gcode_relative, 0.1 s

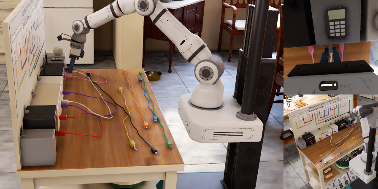R 686 -314 817, 27 1 -96, 3 -100 0, 14. Base. Camera 555 1654 1471, -11 -92 -37, -99 11 3

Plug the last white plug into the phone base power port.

G91 G1 X4.2 Y0.7 Z0.5 A0.0 B0.0 C0.0 S0.0
